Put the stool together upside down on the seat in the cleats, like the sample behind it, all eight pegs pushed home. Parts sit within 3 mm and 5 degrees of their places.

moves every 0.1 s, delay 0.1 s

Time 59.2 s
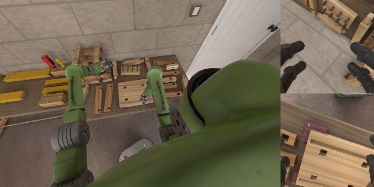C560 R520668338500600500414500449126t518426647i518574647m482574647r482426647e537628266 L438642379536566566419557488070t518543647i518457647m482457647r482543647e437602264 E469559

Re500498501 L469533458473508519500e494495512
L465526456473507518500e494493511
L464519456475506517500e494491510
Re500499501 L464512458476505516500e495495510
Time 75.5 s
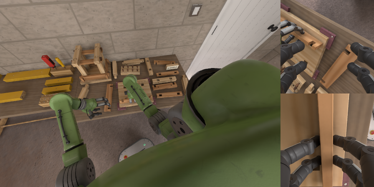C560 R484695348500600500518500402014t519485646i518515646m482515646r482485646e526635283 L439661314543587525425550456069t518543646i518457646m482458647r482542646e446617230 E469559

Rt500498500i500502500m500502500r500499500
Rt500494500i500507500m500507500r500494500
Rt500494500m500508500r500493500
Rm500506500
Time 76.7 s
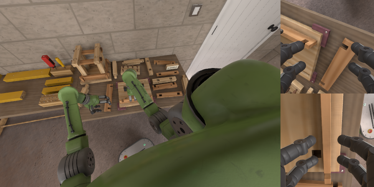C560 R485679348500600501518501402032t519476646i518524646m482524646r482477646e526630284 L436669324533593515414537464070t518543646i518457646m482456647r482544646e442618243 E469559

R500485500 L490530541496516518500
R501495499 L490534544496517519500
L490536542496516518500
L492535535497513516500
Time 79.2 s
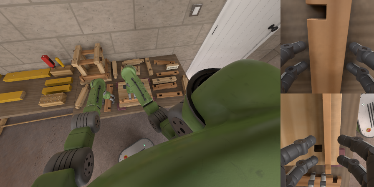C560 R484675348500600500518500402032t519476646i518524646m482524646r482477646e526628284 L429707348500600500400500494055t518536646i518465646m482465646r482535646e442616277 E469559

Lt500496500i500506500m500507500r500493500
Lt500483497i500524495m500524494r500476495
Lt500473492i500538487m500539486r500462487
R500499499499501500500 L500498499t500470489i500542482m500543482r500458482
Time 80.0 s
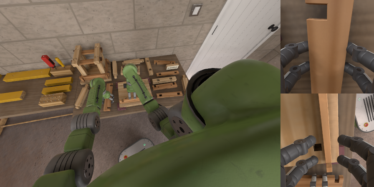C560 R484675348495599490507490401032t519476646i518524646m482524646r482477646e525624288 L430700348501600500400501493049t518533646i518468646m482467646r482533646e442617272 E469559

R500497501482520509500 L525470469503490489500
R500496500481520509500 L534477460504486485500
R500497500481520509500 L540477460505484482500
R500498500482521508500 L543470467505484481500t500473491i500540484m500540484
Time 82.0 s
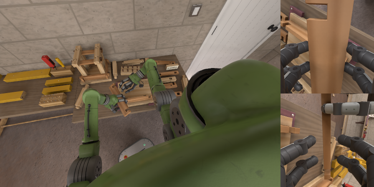C560 R470661351426550456457414474032t519476646i518524646m482524646r482477646e530614304 L467668325543587525426550455049t518533646i518468646m482467646r482533646e450623233 E469559

R492505494t500503499i500495499m500495499r500504499
R485510489499501500500t500501500i500499500m500499500r500501500
R482513487t500503499i500494499m500494499r500505499
R483511488500500500500t500500501i500499501m500499501r500500501
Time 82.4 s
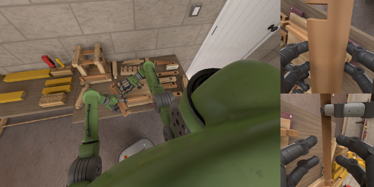C560 R465664347426550456457413475027t519478646i518521646m482521646r482479646e529616302 L467668325543587525426550455049t518533646i518468646m482467646r482533646e450623233 E469559

R484510489t500502500i500497500m500497500r500503500
R487508491t500508498i500488496m500489496r500511497
R493504494t500503500i500496500m500496500r500503500
R498501497t500503501i500498501m500498501r500502501
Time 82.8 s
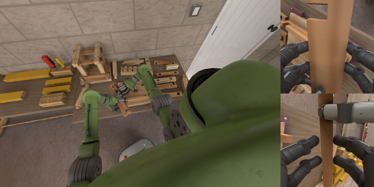C560 R460668344426550455457413475014t519484645i518514645m482514645r482485645e527618300 L467668325543587525426550455049t519533646i518468646m482468646r482533646e450623233 E469559

Rt500501502i500504502m500505502r500496502
Rt500503501
Rt500505500i500503500
Rt500506500r500499500
Rt500507497i500489496m500489496r500511496
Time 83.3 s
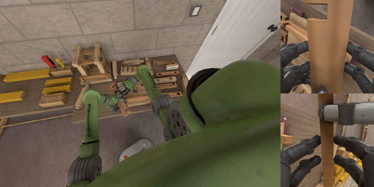C560 R460668344426550455457413475016t519486647i518518647m482519647r482481647e527618300 L467668325543587525426550455049t519533646i518468646m482467646r482533646e450623233 E469559

Rt500517491i500473488m500473488r500527488
Rt500525484i500462478m500463478r500537478
Rt500527484i500463478m500465479r500533480 Lt500479494i500531490m500531490r500469490
Ri500464478 Lt500493499i500511498m500511498r500489498
Rm500466480 Lt500501500i500499500m500499500r500501500
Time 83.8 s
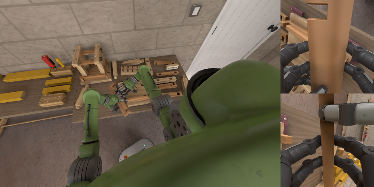C560 R460668344426550455457413475009t519489646i518514645m482514645r482488644e527618300 L467668325543587526426550455053t518535646i518466646m482465646r482534646e450623233 E469559

Lt500501500i500499500m500499500r500501500
Lt500501500i500499500m500499500r500501500
Lt500502500i500499500m500499500r500502500
Lt500505500i500495500m500495500r500505500
Lt500505500i500494500m500495500r500505500
Lt500503500i500496500
hold
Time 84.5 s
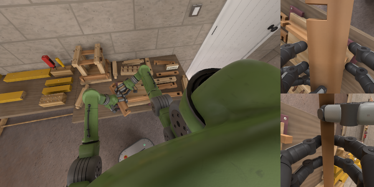C560 R460668344426550455457413475009t519489646i518514645m482514645r482488644e527618300 L467668325543587526426550455064t518540646i518460646m482460646r482540646e450623233 E469559

L499498498t500502500i500497500m500497500r500503500
L494487495t500503500
R500499499500501500500 L487476492
R503500503499505498500 L480473489
R506501508498510495500 L474479486r500501500
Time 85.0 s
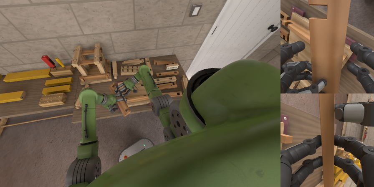C560 R460668344425550456456413476009t519489646i518514645m482514645r482488644e528619299 L463662323543587526426550455069t518543646i518458646m482458646r482542646e449620231 E469559

R510502513496515493500 L463492483
R512502517495519491500 L453503482
R514503521494524489500 L455509484
R516503524494527487500 L464508487
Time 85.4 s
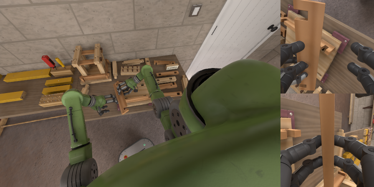C560 R464670351423556471443418493009t519489646i518514645m482514645r482488644e530619295 L447660317543586526426550455069t518543646i518458646m482458646r482543646e446619230 E469559

R517504525494528487500 L480505492
R516504525494527487500
R517504526494527487500
R517503526494528487500 L501499499
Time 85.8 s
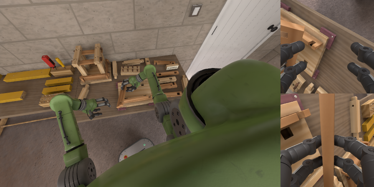C560 R471672363428569495432431525009t519489646i518514645m482514645r482488644e532618291 L440662314543586526426550455069t518543646i518458646m482458646r482543646e446619230 E469559

R516503526494528487500
R515504526494528487500
R514504526494528487500
R514504526494528487500
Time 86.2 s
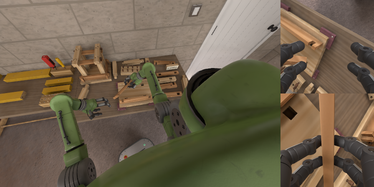C560 R478675375444582514438447558009t519489646i518514645m482514645r482488644e531616292 L439661314543587526426550455069t518543646i518458646m482458646r482543646e446619229 E469559

R515503526494528487500
R515504526494528487500
R515505527494528487500
R514508527494527487500
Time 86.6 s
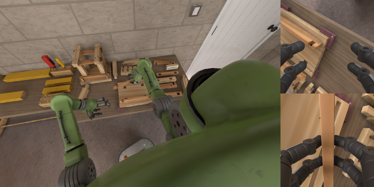C560 R485677387468592524458464583009t519489646i518514645m482514645r482488644e527612300 L439661314543587526426550455069t518543646i518458646m482458646r482543646e446619229 E469559

R512514522494523489500
R509520517496518491500e487500526
R506524510498512494500
R503524504499506497500
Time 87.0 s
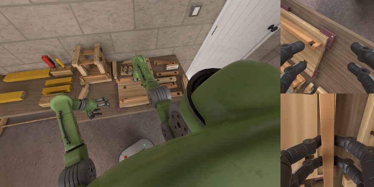C560 R490683396489597523481475595009t519489646i518514645m482514645r482488644e522610310 L440660314543587526426550455069t518543646i518458646m482458646r482543646e446619229 E469559

R501514500
hold
hold
R500499499500500500500
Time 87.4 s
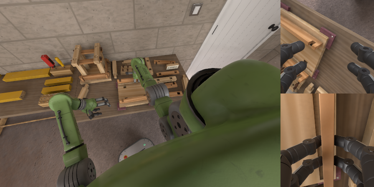C560 R491689397492597523484476596009t519489646i518514645m482514645r482488644e521611311 L440660314543587526426550455069t518543646i518458646m482458646r482543646e446619229 E469559

R500499499
R500499499
R500501498
R500503497501500500500
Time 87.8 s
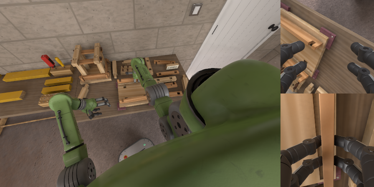C560 R491689397492597523484476596009t519489646i518514645m482514645r482488644e521611311 L440660314543587526426550455069t518543646i518458646m482458646r482543646e446619229 E469559

R500504496
R501503495
R501503494
R501503494
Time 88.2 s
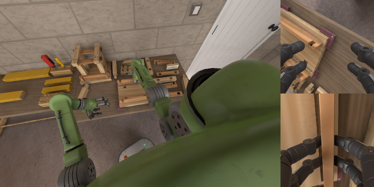C560 R491691396492597524484475596009t519489646i518514645m482514645r482488644e521612310 L440660314543587526426550455069t518543646i518458646m482458646r482543646e446619229 E469559

R500503495
R501503495
R502503497498499500500
R503501500494499500500
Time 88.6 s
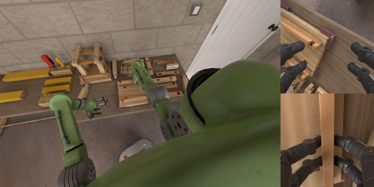C560 R491693394492597523484476596009t519489646i518514645m482514645r482489644e522613309 L440660314543587526426550455069t518543646i518458646m482458646r482543646e446619229 E469559

R504500502491500499500
R505500503491500498500
R503501502491500498500
R502502501492500497500
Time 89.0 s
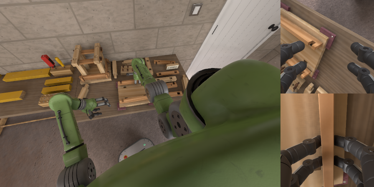C560 R492693395493599512483487598009t519489646i518514645m482514645r482489644e520608318 L440660314543587526426550455069t518543646i518458646m482458646r482543646e446619229 E469559

R500502501493500496500
R500503501493500495500
R499502501495500497500
R498501501
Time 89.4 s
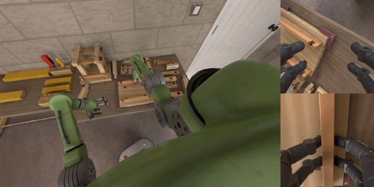C560 R492694396499600502482498598009t519489646i518514645m482514645r482488644e516604327 L440660314543587526426550455069t518543646i518458646m482458646r482543646e446619229 E469559

R498501500
hold
hold
Rt500524486i500465479m500468483r500531482
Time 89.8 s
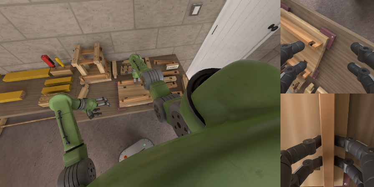C560 R491694397499600501482499598009t519489646i518514645m482514645r482488644e515603328 L439660314543587526426550455069t518543646i518458646m482458646r482543646e446619229 E469559

Rt500512494i500482492m500483493r500516493
Rt500499500i500499500m500499500r500501500
Ri500501500m500501500r500499500
Rt500499500i500501500m500501500r500499500
Rt500499500i500502500m500502500r500499500
Rt500497500i500503500m500502500r500498500
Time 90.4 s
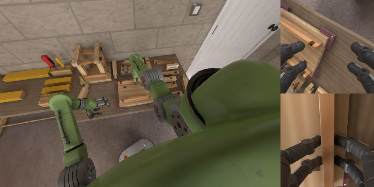C560 R491695397499600501482499598015t519486646i518517646m482517646r482486645e515603328 L440660314543587526426550455069t518543646i518458646m482458646r482543646e446619229 E469559

Rt500492500i500507500m500507500r500493501
Ri500506500r500493501
Ri500503501m500504501
Ri500501501r500497501
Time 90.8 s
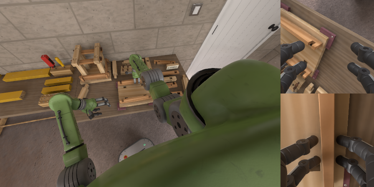C560 R491695397499600501482499598028t519478646i518522646m482523646r482479646e515603328 L440660314543587526426550455069t518543646i518458646m482458646r482543646e446619229 E469559

R500491499t500498501i500501501m500501501r500497501
R500480499i500501500e501500495
R501469498t500493500i500506500m500506500r500493500e503503492
R501464498t500489500i500512500m500512500r500488500e503503492
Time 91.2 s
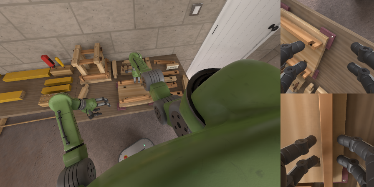C560 R491688396499600501482499598033t519475647i518524647m482524647r482476647e516604325 L440660314543587525426550455069t518543646i518458646m482458646r482543646e446619229 E469559

R500463498t500484500i500516500m500516500r500484500e501500495
R500466498t500488500i500513500m500513500r500487500e500498498
R500477499
R500489500
